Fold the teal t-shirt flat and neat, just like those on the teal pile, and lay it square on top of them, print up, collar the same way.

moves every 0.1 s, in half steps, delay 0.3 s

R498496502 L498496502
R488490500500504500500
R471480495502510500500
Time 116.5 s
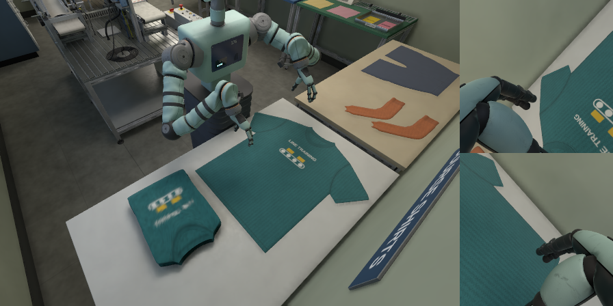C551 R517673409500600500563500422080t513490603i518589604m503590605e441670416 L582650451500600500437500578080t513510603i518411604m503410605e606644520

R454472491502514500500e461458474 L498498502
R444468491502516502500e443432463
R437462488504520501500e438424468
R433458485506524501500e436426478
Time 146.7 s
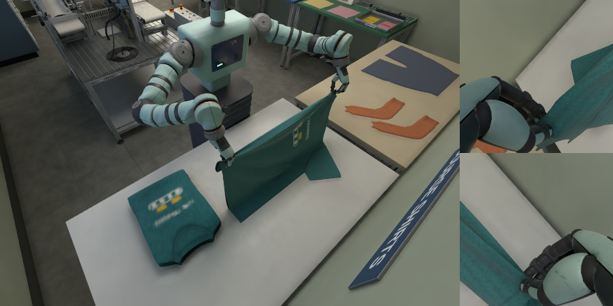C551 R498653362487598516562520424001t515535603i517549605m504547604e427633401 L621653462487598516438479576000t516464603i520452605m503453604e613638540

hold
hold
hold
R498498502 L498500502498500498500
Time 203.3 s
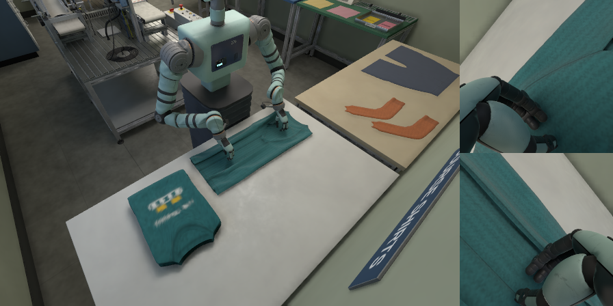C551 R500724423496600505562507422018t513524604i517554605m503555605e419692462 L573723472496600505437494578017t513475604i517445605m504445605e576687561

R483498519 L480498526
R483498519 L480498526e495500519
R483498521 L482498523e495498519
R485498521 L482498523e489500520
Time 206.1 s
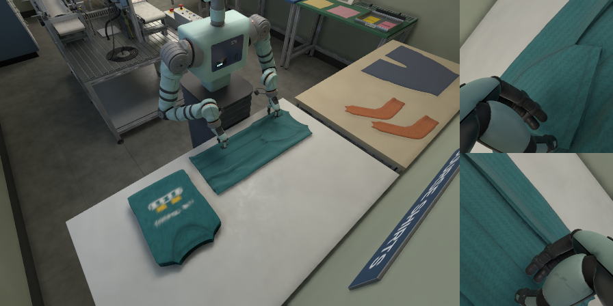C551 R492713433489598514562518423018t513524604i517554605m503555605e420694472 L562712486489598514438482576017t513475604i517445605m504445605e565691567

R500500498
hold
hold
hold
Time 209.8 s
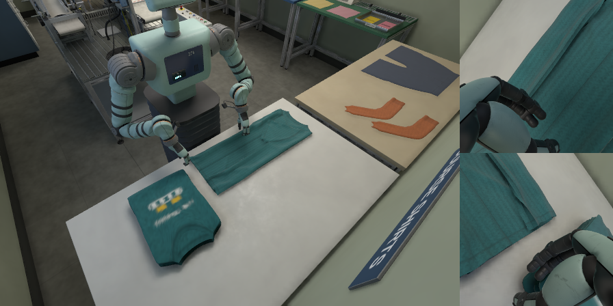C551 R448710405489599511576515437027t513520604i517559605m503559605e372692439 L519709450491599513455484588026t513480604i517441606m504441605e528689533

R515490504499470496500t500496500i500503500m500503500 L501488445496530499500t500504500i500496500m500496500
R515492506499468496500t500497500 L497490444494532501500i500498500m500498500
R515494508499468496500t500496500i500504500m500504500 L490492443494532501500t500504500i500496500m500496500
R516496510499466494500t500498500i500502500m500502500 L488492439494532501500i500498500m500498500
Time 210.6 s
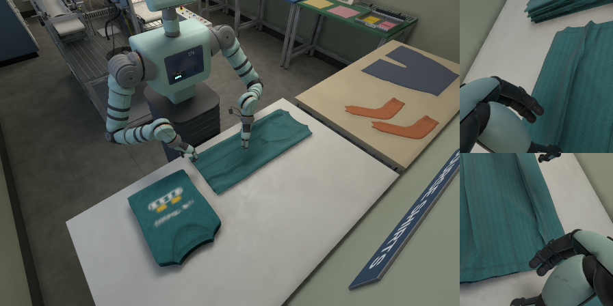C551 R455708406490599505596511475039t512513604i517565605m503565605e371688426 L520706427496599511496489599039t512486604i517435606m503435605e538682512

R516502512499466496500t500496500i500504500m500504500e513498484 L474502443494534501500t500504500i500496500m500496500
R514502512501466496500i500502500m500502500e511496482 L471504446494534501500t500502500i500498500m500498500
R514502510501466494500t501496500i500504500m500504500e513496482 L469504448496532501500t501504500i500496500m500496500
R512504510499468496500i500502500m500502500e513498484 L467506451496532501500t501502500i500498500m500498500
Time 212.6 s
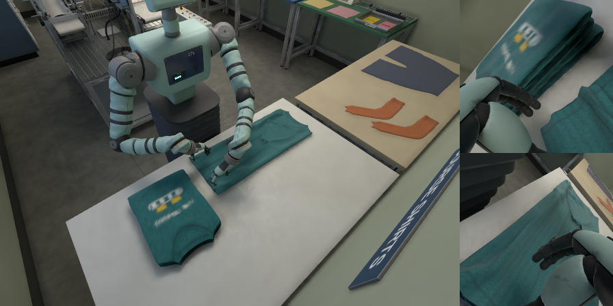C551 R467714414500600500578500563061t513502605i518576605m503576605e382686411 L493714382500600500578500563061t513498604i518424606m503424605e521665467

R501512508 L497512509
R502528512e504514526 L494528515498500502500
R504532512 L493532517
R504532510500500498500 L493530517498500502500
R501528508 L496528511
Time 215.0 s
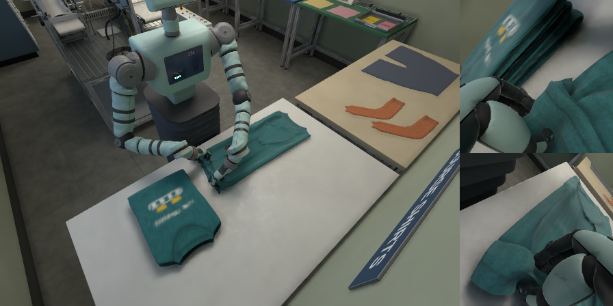C551 R468727416501600500578499563015t514531601i518557604m503561604e382690419 L491727385498600499578502563013t515467600i518444604m503438604e518670469

Rt500494501i500502500m500501500 Lt499507502i500498501m500499501
Rt499489502i500508501m500506501 Lt499513503i500492502m500494501
Rt499486501i500511501m500508501 Lt499517502i500489501m500490501
Rt500487501i500511501m500508501 Lt499516502i500489501m500490501
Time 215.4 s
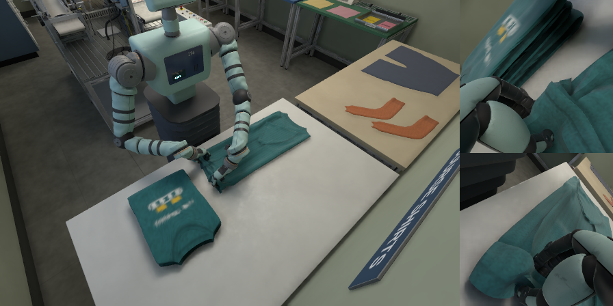C551 R468727416501600500578499563017t513527603i518556604m503558604e382690419 L491727385498600499578502563014t514470602i518445604m503443604e518670469

Rt500489501i500509501m500507501 Lt499514500i500490500m500492500
Rt500492500i500507500m500506500 Lt500511500i500493500m500494500
Rm500505501 Lt500509500i500495500
Rt500502500i500499501m500499501 Lt500501501i500501501m500501501
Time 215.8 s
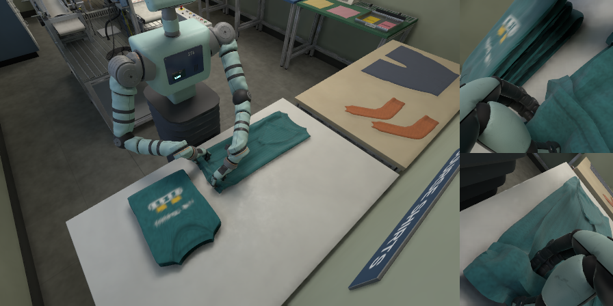C551 R468727416501600500578499563038t513514604i518565605m503565605e382690419 L491727385498600499578502563037t513484604i518435605m503434605e518670469

Rt501512499i500494500m500497500 Lt500492500i500504500m500501500
Rt502524496i500486498m500493499 Lt501480497i500511499m500505500
Rt503532491i500480496m500490498 Lt503469492i500518496m500509498
Rt503528490i500480495m500489498 Lt503468489i499520495m500511498
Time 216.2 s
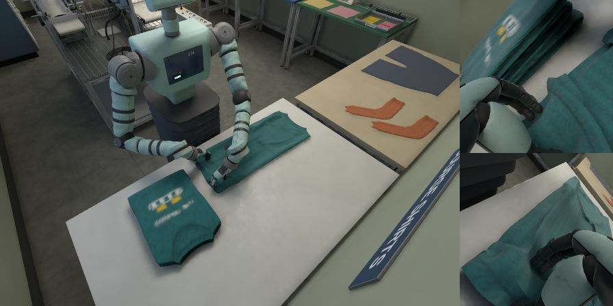C551 R468727416501600500578499563045t512510604i518568606m503568605e382690419 L491727385498600499578502563046t512491605i518431605m503431605e518670469

Rt501517494m500491498 Lt502477492i499517496m500511498
Rt500506499i499492498m500495500 Lt500491497i500509498
Rt500504500i499493499 Lt500495499i500507499m500505500
Rt500502501i499495500 Lt500497500i500505499m500502501
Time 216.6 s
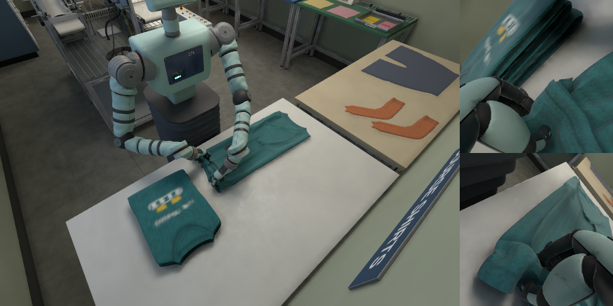C551 R468727416501600500578499563010t514534600i518555604m503559603e382690420 L491727385498600499578502563010t514465599i517446603m503439603e518670469

Rt501510497i500490498m500495499 Lt500493498i500509498m500504500
Rt501510497 Lt500494498i500508498
Rt502518492i500485495m501492498 Lt501486494i500514496m500507498
Rt502521490i499483494m501491498 Lt502482492i500516494m500508498
Rt503522489i499482493m501491497 Lt502481491i499516494
Rt503523489m500491497 Lt502481490i499517493m501508497
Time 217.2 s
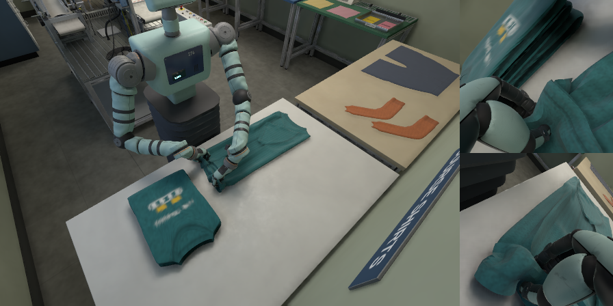C551 R468727416501600500578499563008t514532602i518553604m503554604e382690419 L491727385498600499578502563004t514464600i517448604m503446604e518670469

Rt503524488i499482492m500491497 Lt502480490m501509497
Li500518493
Rt503524487i499481492m500490496
Rt503525487 Lt502479489i499519492m500510496
hold
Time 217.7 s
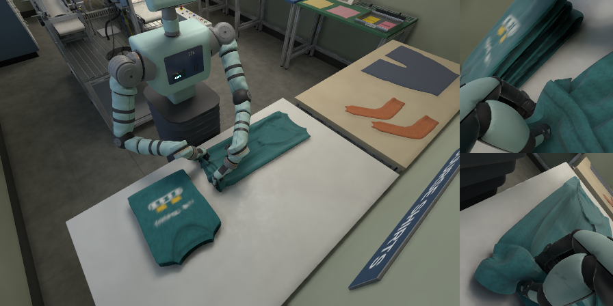C551 R468727416501600500578499563006t514533603i517552604m504552604e382690419 L491727385498600499578502563002t515463601i518448604m504447604e518670469

Ri503481492
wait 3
R500486502 L503486504
R505470505e507498491 L507472507
R512460510i503481492e512498488 L512462510i501520491
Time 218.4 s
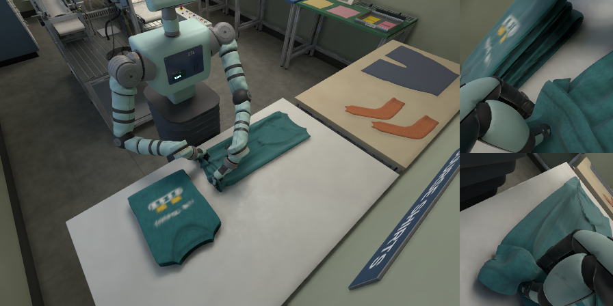C551 R468727416501600500578499563005t512533603i514551604m503551604e382690419 L491727385498600499578502563002t514462601i516449605m503448604e518670469

R517456515e517496483 L519454515
R524452520e525494480 L524450520
R528448524m501491496e533494476 L528450524t503478488
R533448527e538494475 L533448525
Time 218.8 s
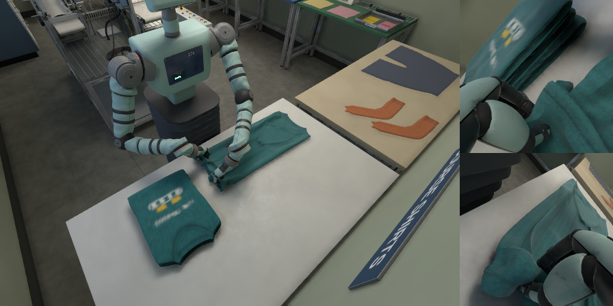C551 R469723416501600500578499563005t512533603i514551604m503551604e383689418 L492723386498600499578502563001t514463602i516449605m503448604e521670471

R537448528e547494476 L537448528
R540448532e553492477 L540448532
R542448534e557490476 L542446534502502500500i503520492
R542448534e561488478 L544446533
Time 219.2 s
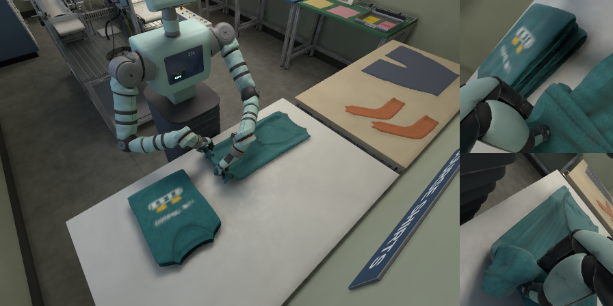C551 R475711421501600500578500562005t512533603i514551604m503551604e390688413 L499711391499600499577502563001t513463602i513449604m503449604e529670476

R542448535e564486481 L544448535
R542452535e564484485 L542454535502500500500m500510496
R544458535e565484491 L544458535t501477487
R544464535e562484498 L544462535
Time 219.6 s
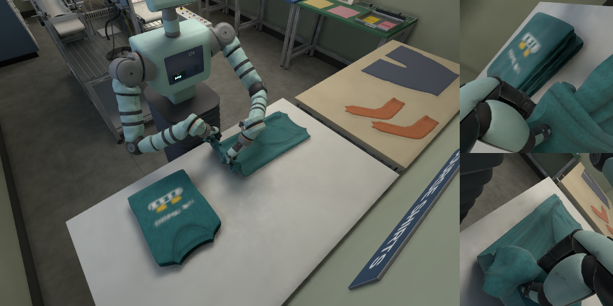C551 R485700428500600500578500563005t512533603i514551604m504551604e402686408 L508700398499600499578501563001t515463602i519449605m504449604e539667482

R542468534e559484500 L542468534
R536470533e553486503 L537472530t501476487i496519491
R533474529500500500500e547488504 L533474529
R528478524 L528476524
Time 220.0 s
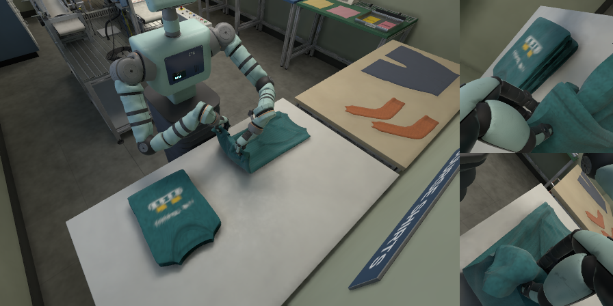C551 R493692435500600500578500563005t512533603i514551604m504551604e416683405 L517692404500600499578501563001t516463602i520450605m503449605e547663488

R521480519e531482493 L523480518500500498500
R512486510e517486491 L512488512
R503494504 L503494504502500500500i497520491
hold
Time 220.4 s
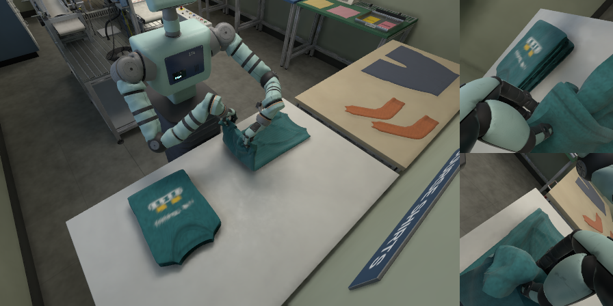C551 R503686442500600499578501563005t512533603i514551604m504551604e427679406 L526686411499600500578501563001t516463602i520450605m503449605e552660494

hold
hold
Lm501510496
L496498501
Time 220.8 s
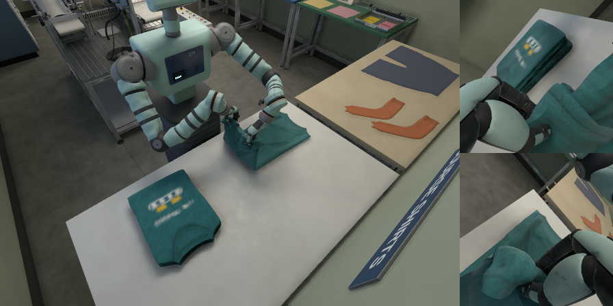C551 R504685443500600500578500563005t512533603i514551604m504551604e429677405 L528685413500600500578500563001t514463602i515449605m503449605e554659495

R496498501
hold
hold
hold
hold
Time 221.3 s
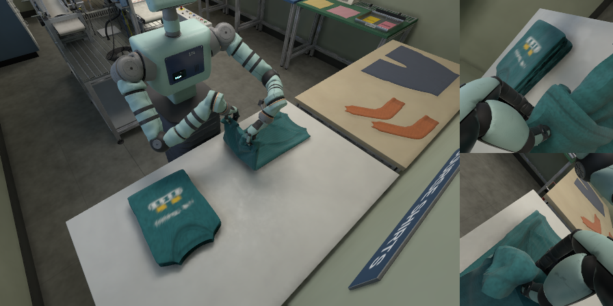C551 R504685443500600500578500563005t512533603i514551604m504551604e429678405 L528685413500600500578500563001t513463602i513449605m503450605e554659495

B500501500
B500510500
R498496502 B500523500
B500536499
B500547499
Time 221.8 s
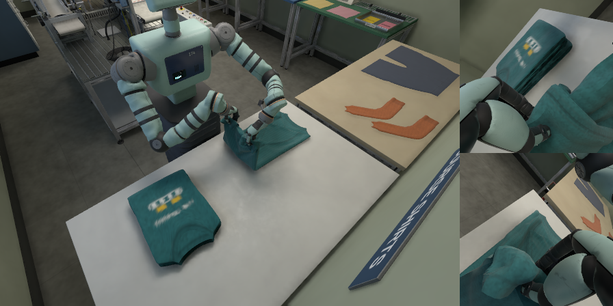C551 R504685443500600500578500563005t512533603i514551604m504551604e429678405 L528685413500600500578500563001t513463602i513449605m503450605e554659495

B500555499
B500559500
L496496501 B500558500
B500553499
